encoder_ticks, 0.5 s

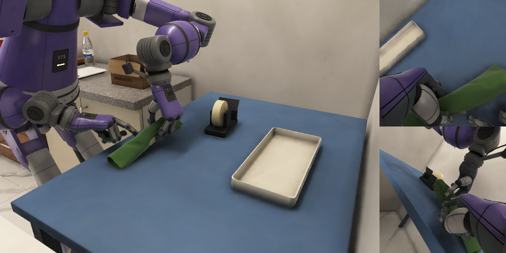R joints -12 22 -23 137 8 -30 -9, 286 -32 3, 35 25 -90, 73 53 43, 0, tips 33 78 94, 29 110 121, 5 40 64, -10 38 59. L joints 95 34 -91 121 55 -86 83, 373 42 47, -42 4 -90, -90 8 43, 16, tips 15 -23 125, 24 -55 126, 7 -55 126, -10 -44 56. Torso joints 413. Base. Camera 848 -525 396, -49 76 -42, 84 54 0
1914,2299,1784,3602,2144,1707,1948,0,33,78,94,29,110,121,5,40,64,-10,38,59,3134,2437,1007,3424,2678,1067,2996,16,15,-23,125,24,-55,126,7,-55,126,-10,-44,56,413,0,0,2048

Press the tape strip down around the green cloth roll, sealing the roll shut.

1945,2296,1783,3603,2153,1680,1953,0,34,78,95,29,109,122,5,40,64,-10,38,58,3134,2437,1008,3424,2679,1067,2995,2,15,-39,122,23,-47,123,6,-47,124,-10,-44,56,413,0,0,2048
